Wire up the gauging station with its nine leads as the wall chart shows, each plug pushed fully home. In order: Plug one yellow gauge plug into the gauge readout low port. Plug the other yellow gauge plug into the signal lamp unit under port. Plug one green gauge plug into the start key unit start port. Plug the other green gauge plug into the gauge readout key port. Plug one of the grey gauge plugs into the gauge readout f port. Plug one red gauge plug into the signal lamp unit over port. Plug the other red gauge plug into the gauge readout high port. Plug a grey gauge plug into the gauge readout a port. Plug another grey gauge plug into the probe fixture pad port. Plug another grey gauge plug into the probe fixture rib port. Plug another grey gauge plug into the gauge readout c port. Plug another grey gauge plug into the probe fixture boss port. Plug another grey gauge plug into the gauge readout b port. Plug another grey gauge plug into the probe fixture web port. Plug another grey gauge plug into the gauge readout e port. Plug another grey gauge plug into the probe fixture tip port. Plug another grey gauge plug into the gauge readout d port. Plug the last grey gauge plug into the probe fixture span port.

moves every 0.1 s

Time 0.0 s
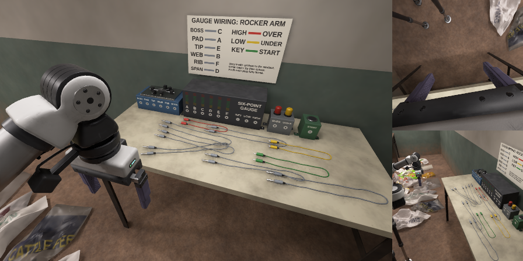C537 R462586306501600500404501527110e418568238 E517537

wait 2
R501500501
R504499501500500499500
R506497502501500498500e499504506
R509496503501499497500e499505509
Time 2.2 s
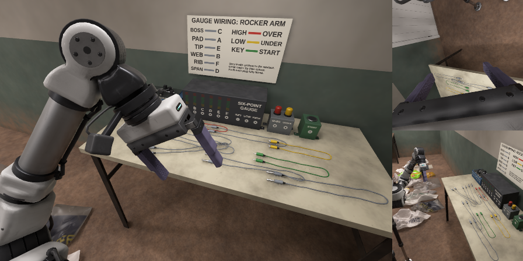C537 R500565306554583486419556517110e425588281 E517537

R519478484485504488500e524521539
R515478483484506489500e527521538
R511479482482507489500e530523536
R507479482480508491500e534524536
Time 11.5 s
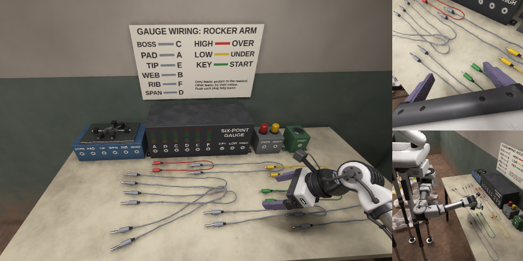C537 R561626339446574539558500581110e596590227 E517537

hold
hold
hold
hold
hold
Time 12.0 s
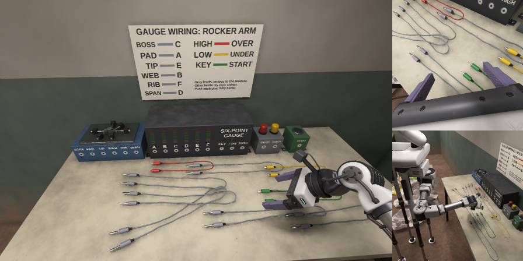C537 R560626339446574539558500581110e595590227 E517537

E502506
E508519
E512530
E512529
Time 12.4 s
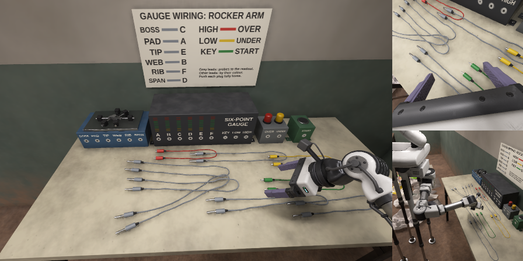C540 R563625338447574540560500580110e595589225 E518540

hold
hold
hold
hold
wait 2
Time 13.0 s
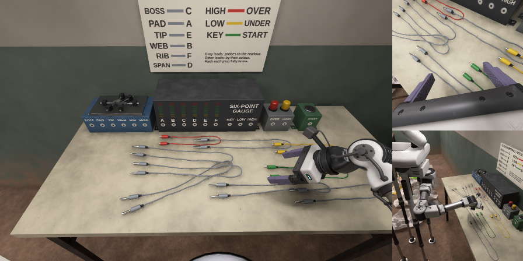C544 R566623337448574542562500578110e595587223 E520544

R509499511500496500460
R520499524500493500460
R528499534500490500460
R531498538500488500500
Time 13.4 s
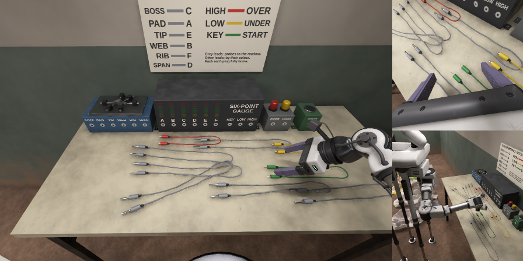C544 R573623345444574537555500584094e597588235 E520544

R532497539500488500460
R532498540500488499460
R533498540500488499462
R533498540500488499500
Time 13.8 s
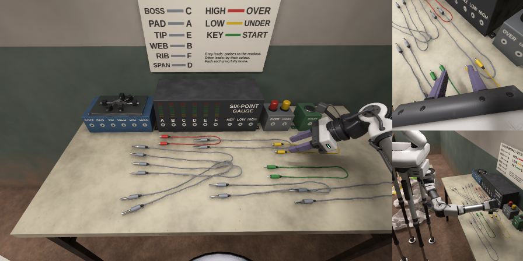C544 R586622361438574526539500592036e597586261 E520544

R528502537500489499500
R521505533500491499500
R513509528500492499500
R504515519500493499500
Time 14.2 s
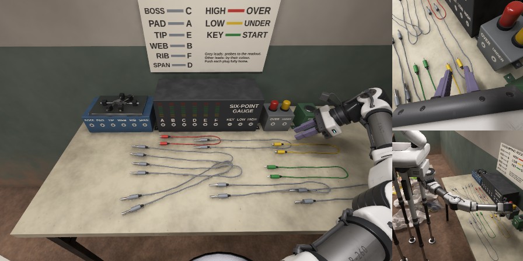C544 R594624374435574518527500596027e587583288 E520544

R497517511500495499500
R497511505
hold
hold
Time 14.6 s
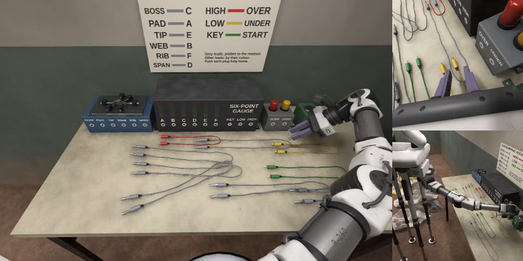C544 R594629378434574514521500598027e583584294 E520544

R495507501500495500494
R490515503500490500500
R486522504500487500500
R488523504500489500500
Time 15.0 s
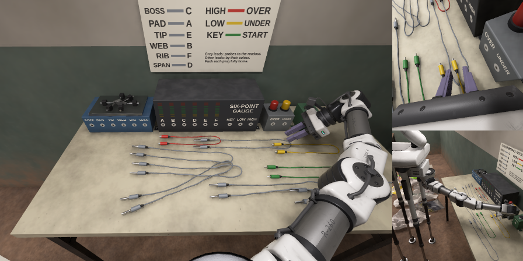C544 R590635379433574507510500600021e579586301 E520544

R492521502500493500500
R496518501
R499512500
R500506500
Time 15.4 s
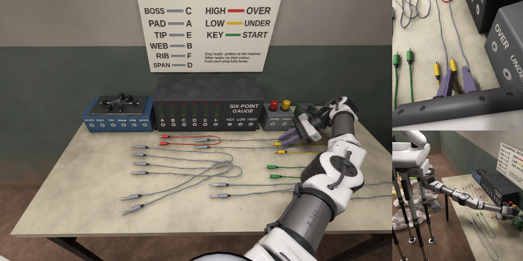C544 R588642379433574503503500600021e574589306 E520544

R500503497
R498502495
R495501495
R492501498
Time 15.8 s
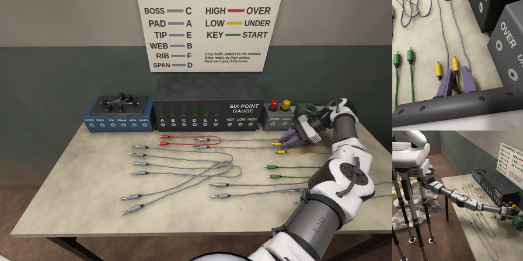C544 R587643378433574503503500600021e578590301 E520544

R491501500
R491500500
hold
R497500500
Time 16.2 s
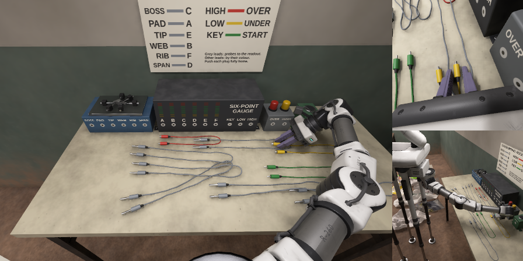C544 R584643378433574503503499600021e580591297 E520544

hold
hold
R500500500500500500478
hold
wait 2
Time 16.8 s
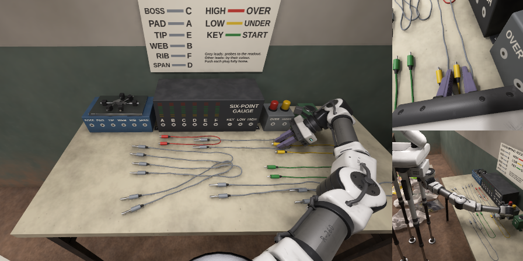C544 R584643378433574503503500600021e580591297 E520544

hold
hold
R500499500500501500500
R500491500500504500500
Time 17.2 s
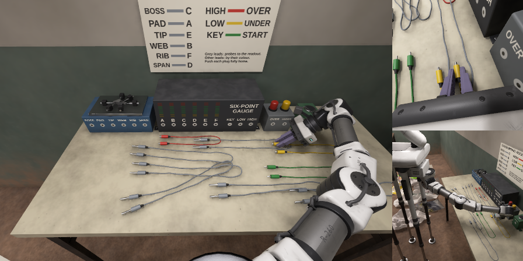C544 R584643378433574503504500600012e581591297 E520544

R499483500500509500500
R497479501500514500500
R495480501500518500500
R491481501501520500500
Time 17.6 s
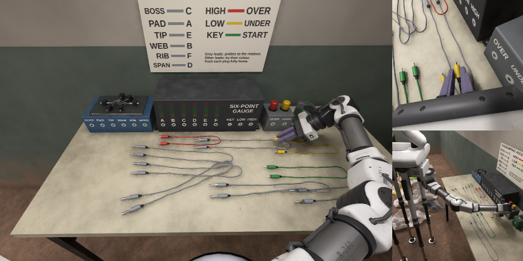C544 R583636378434575512518500598013e587589286 E520544

R488483501501520500500e517496462
R485485501501520501500e514495466
R482489502501520501500
R481492502501519501500
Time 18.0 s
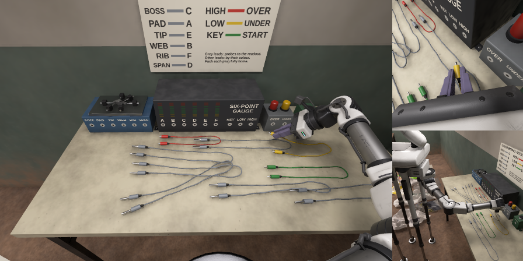C544 R578629379441574531546500589012e594588272 E520544

R480494501500519500500
R480496501500520500500
R479498501501520500500
R479500502501519501500
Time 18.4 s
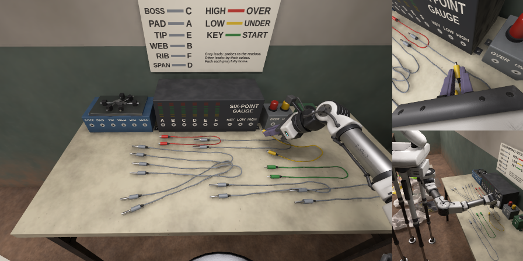C544 R568627379454574548571499570012e596585262 E520544

R479500502501519501500
R479501502500520500500
R480501501500520500500
R480501502500520500500
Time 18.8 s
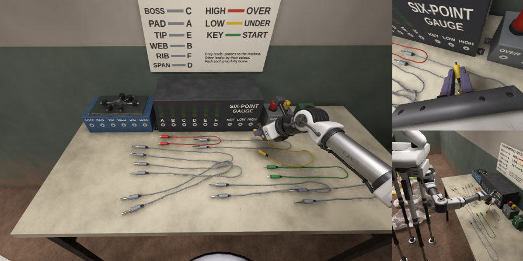C544 R561627380467574558586500550012e597576259 E520544

R480502503500520500500
R480503505501519500500
R481505507501519501500
R484507509500519501500
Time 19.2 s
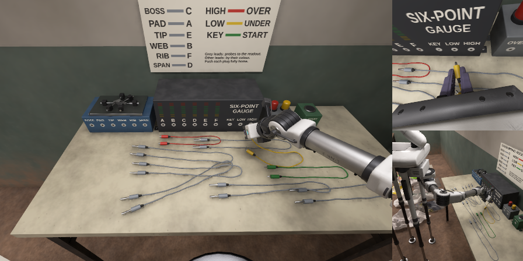C544 R552628382486574566598500522012e595565264 E520544

R487508511500519500500
R492509513501514500500e495509523
R496509513501508500500
R499506508
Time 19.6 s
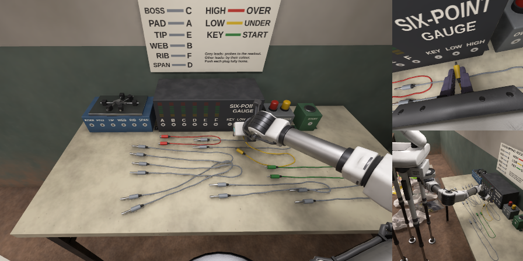C544 R548632387499574567600500502012e593568273 E520544

hold
R500500500
hold
R500501501
R501500504
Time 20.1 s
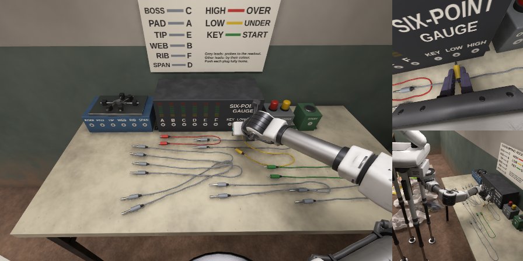C544 R547633388499574567600500502012e593569274 E520544

R502499507499500500500
R503499508
R503499509
R502500509
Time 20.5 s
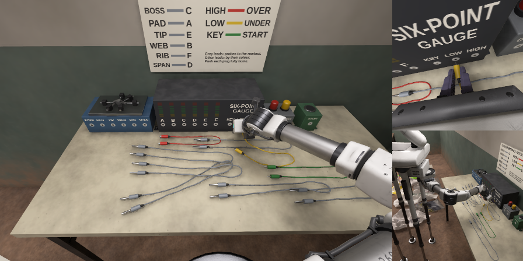C544 R548632391499575566600500502012e592568276 E520544

R500500510
R499501511
R500501512
R500501511
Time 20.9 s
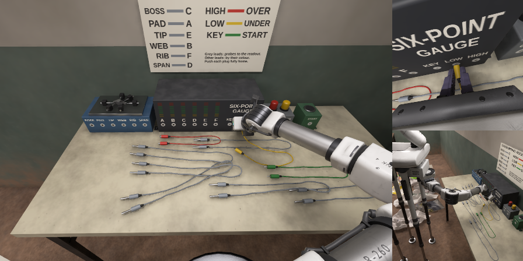C544 R548633394499575566600500502012e591569279 E520544

R501501510
R501501509
hold
R501501506
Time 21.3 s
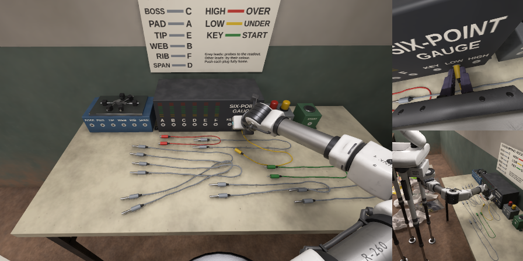C544 R548633395499576565600500502012e590569280 E520544

R501500503
hold
R500500503
hold
hold
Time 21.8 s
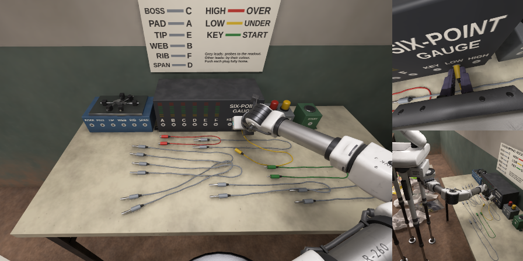C544 R548633395499575566600500502012e591569279 E520544

R500500500500500500500
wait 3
R500501500500500500510
hold
hold
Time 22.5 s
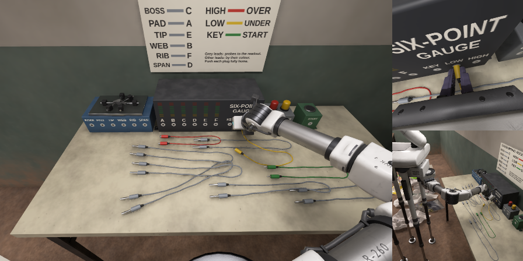C544 R548633395499576566600500501012e591569279 E520544

hold
hold
hold
R500496497501499500500
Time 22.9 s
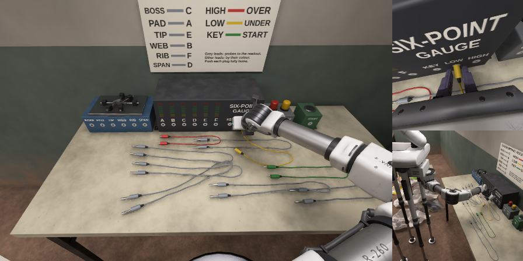C544 R548633394499576566600500502022e591569279 E520544

R500489490501498500500
R501484483500494500500
R501485479500489500500
R501490478500484500500
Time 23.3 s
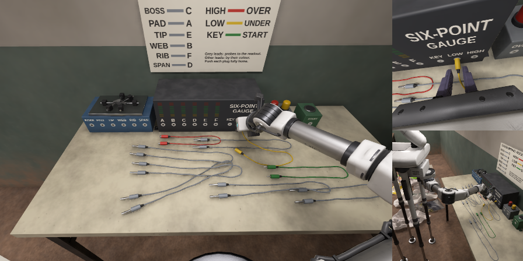C544 R549628389494575566599500510022e593565272 E520544

R501494478500482500500
R501496477499482501500
R501498476499482501500
R501500476500482500500
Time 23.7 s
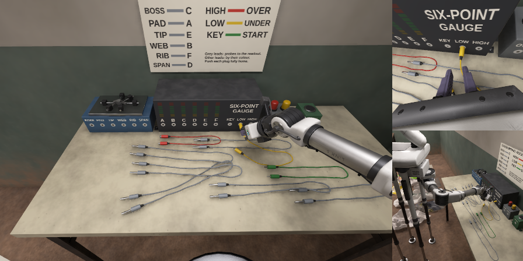C544 R549625379477575562594500535022e596564261 E520544

R502502476500482500500
R502503476500482500500
R502504476499481500500
R500505477499481500500
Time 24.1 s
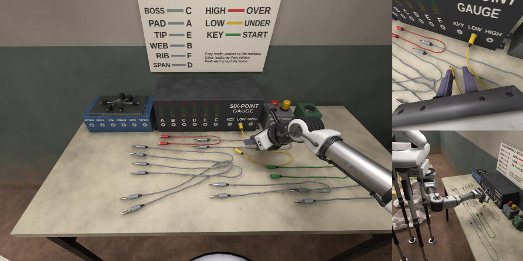C544 R550626368460575553580500561022e598573252 E520544

R499508479500482501500
R498511482500484501500
R496513490500487500500
R496511497500492500500
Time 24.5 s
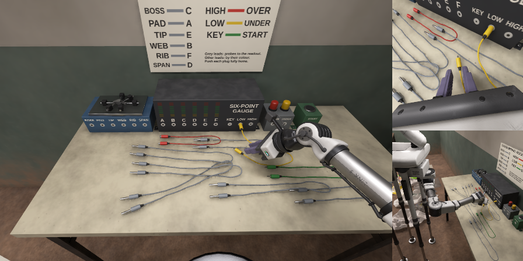C544 R549631362449574544565500576022e598582248 E520544

R497507500499496500500
hold
hold
hold
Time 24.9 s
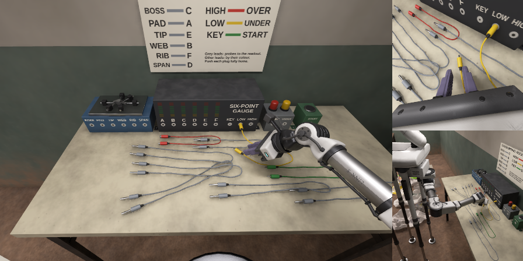C544 R548632362448574543564500577022e598583250 E520544

R490510513501503500500
R481520524501506500500
R483527520500505500500
R492525509
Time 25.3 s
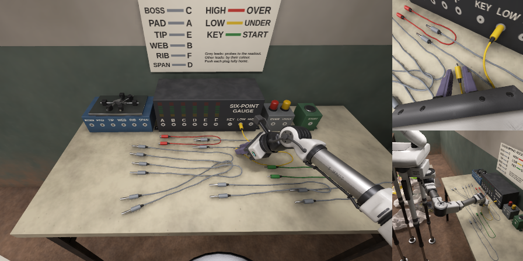C544 R543640369451574545568500573022e597584256 E520544

R498515502
R499505501
R499502501
hold
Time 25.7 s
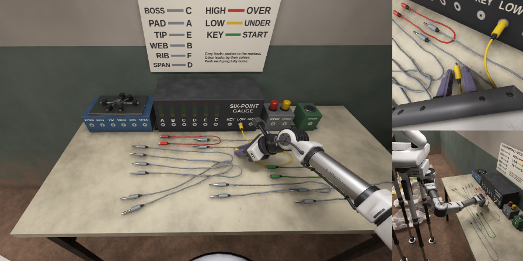C544 R543641369451574546568500573022e597586257 E520544

hold
hold
hold
R500500500500500500477
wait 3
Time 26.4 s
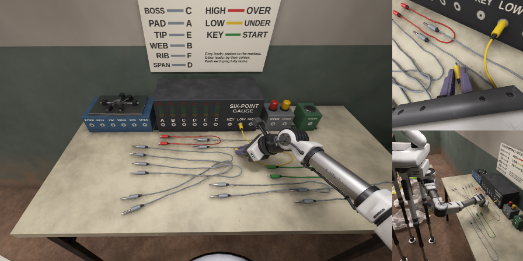C544 R543641369451574546568500573012e597586257 E520544

hold
hold
R501493500500502500500
R503478501500506500500
R512467504500511500500
